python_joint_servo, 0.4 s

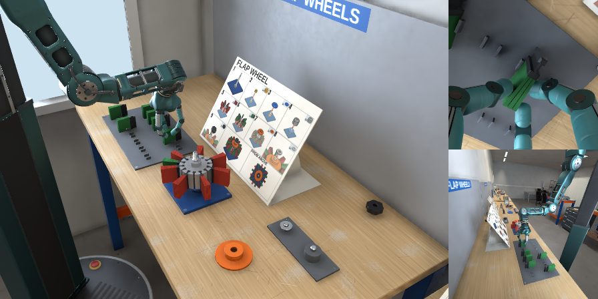R joints -57 13 77 40 -89 90, 228 353 50, 0 0 -100, 83 -56 0, 20, tips 0 -21 152, 13 8 153, -16 9 153. Torso joints 831. Base. Camera 833 -650 765, -31 77 -56, 93 37 0
arm.servo_j([-0.988, 0.232, 1.337, 0.698, -1.557, 1.576])
arm.gripper.move(0.020)
arm.move_thumb(0.000, -0.021, 0.152)
arm.move_index(0.013, 0.008, 0.153)
arm.move_middle(-0.016, 0.009, 0.153)
torso.move(0.831)
base.move(0.000, 0.000, 0.000)

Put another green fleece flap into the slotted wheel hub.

arm.servo_j([-0.984, 0.226, 1.389, 0.699, -1.589, 1.608])
arm.gripper.move(0.000)
arm.move_thumb(0.000, -0.008, 0.147)
arm.move_index(0.003, 0.001, 0.146)
arm.move_middle(-0.002, 0.001, 0.145)
